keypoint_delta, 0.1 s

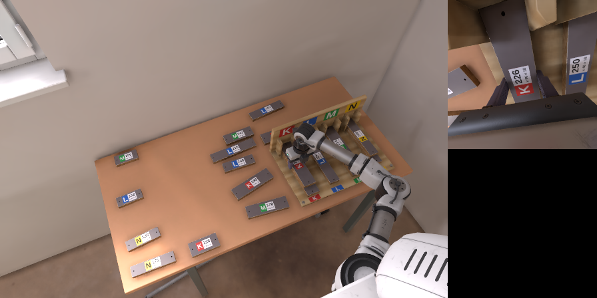R 260 1279 730, 0 100 -1, 92 0 38, 55. Base. Camera 1322, -4 84 54, 100 5 0

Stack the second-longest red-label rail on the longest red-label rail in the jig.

R500500501485500495513500507 B500500500
